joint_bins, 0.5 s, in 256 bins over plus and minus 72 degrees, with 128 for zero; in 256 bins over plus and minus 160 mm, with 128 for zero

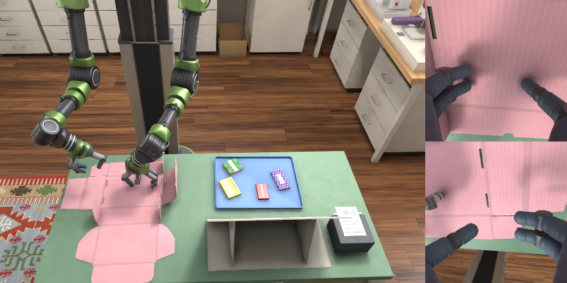R joints 9 6 93 52 -103 91, 497 -149 944, 1 15 -99, 1 -99 -15, 43, tips 0 -30 129, 12 29 131, -12 30 131. L joints -19 13 75 36 -76 104, 518 33 865, 1 1 -100, 1 -100 -1, 66, tips 0 42 141, 12 -42 142, -12 -40 142. Torso joints 750. Base. Camera 1308 270 1971, -68 4 -74, 4 100 1

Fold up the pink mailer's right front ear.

134 118 125 124 132 114 87 128 128 128 128 128 128 128 128 128 128 128 128 128 128 128 160 128 128 128 128 129 128 128 128 128 128 128 128 128
